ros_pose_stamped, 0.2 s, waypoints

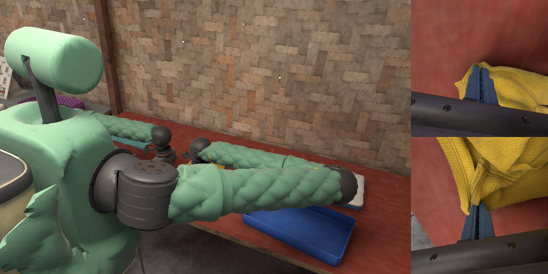R 556 -98 820, 0 9 -100, 100 -6 0, 3. L 562 59 819, -1 -8 -100, 100 -5 0, 2. Base. Camera -329 -599 1644, 77 40 -49, 47 -89 0
right_pose: {position: {x: 0.5556, y: -0.0980, z: 0.8198}, orientation: {x: -0.726, y: -0.686, z: -0.031, w: 0.031}}
right_gripper: {position: 0.0028}
left_pose: {position: {x: 0.5623, y: 0.0592, z: 0.8194}, orientation: {x: 0.723, y: 0.689, z: -0.032, w: 0.028}}
left_gripper: {position: 0.0024}
base: {forward: 0.0000, left: 0.0000, turn_left: 0.000}

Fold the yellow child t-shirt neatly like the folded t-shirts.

right_pose: {position: {x: 0.5626, y: -0.0984, z: 0.8355}, orientation: {x: -0.726, y: -0.686, z: -0.030, w: 0.031}}
right_gripper: {position: 0.0051}
left_pose: {position: {x: 0.5693, y: 0.0590, z: 0.8361}, orientation: {x: 0.724, y: 0.688, z: -0.033, w: 0.029}}
left_gripper: {position: 0.0045}
base: {forward: -0.0001, left: 0.0000, turn_left: 0.000}
